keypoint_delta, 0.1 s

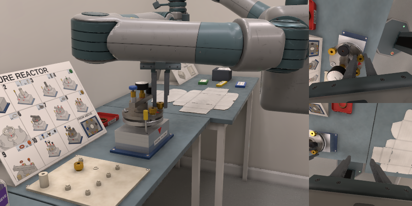R 88 145 1236, 0 100 0, 41 0 91, 70. L 14 275 983, -2 100 0, 100 2 -3, 24. Base. Camera 414, 0 27 96, 100 2 0

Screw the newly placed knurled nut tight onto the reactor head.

R500500500500500500500500500 L500500500475499500523500498 B500500500
